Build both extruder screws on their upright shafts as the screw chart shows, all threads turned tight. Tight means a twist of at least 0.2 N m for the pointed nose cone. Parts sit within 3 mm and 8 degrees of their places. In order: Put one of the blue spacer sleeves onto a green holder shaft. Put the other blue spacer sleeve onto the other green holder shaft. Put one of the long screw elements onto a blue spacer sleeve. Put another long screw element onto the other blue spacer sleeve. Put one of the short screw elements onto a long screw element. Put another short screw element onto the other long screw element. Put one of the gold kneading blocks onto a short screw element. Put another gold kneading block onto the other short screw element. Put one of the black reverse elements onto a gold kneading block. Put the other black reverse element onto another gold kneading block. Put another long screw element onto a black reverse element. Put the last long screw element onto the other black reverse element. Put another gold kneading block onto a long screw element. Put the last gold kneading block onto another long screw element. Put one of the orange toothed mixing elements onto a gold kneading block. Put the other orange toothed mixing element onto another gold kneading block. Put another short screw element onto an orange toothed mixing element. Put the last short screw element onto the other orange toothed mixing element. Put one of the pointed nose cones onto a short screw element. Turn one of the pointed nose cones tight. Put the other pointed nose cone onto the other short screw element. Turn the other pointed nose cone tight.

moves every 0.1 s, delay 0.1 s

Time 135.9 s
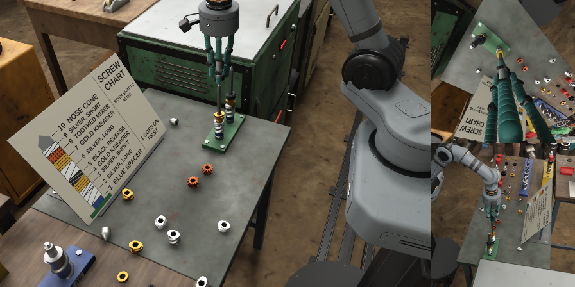C544 R504642469500600500585500447031e550545440

R500506500
R500506500
R500505500
R500505500
R500506500
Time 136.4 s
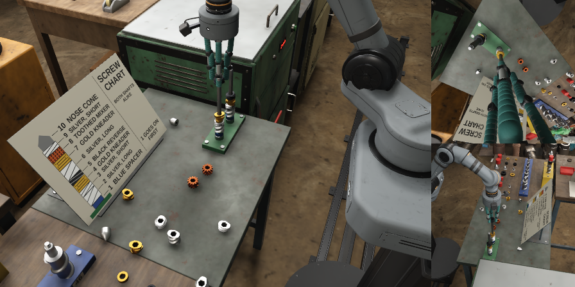C544 R504645469500600500584500446031e549546441

R500506500
R500505500
R500505500
R500506500
R500506500
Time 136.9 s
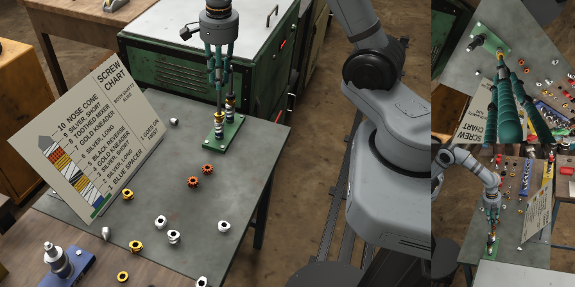C544 R504648469500600500585500447031e548547441

R500505500
R500505500
hold
hold
hold
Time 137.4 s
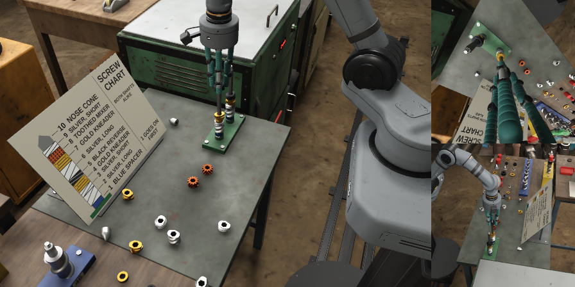C544 R504651469500600500584500446031e547547442

R500509500
R500519500
R500529500
R500534500e491517509
R500535500
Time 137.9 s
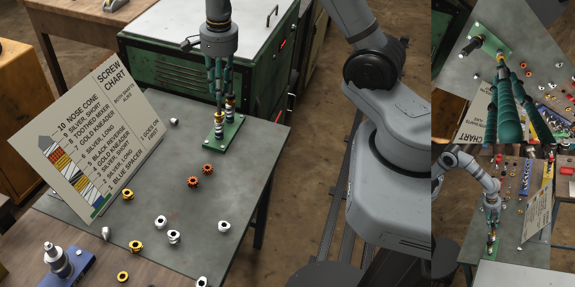C544 R504660469500600500584500446031e543552445

R500532500
R500524500
R500516500
R500507500
hold
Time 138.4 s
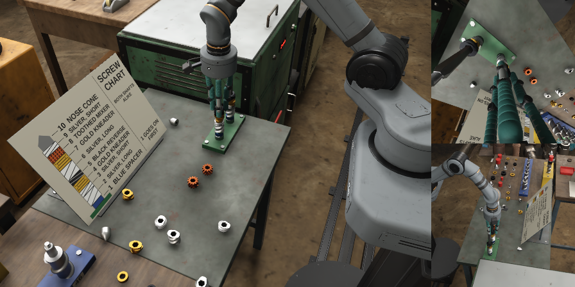C544 R504674469500600500585500447031e539558447

hold
R500500500500500500517
hold
hold
hold
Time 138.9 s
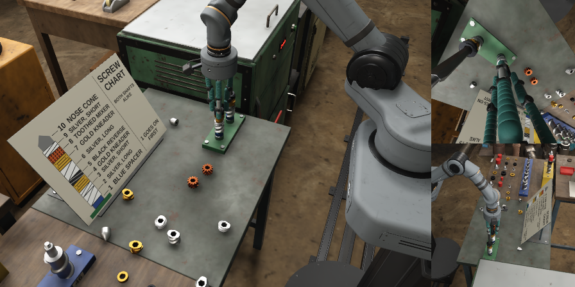C544 R504674469500600500584500447041e540558447

hold
hold
R500495500
R500486500
R500473500
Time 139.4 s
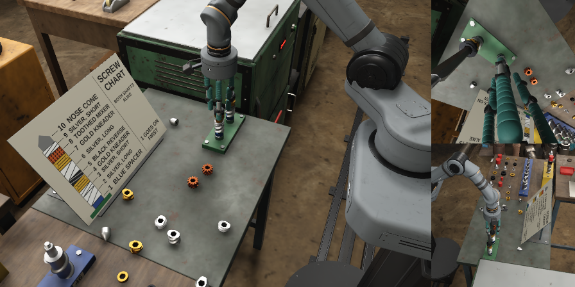C544 R504673469500600500584500447048e540558447

R500460500
R500451500
R500448500
R498453494500500499500
R494462484500499499500
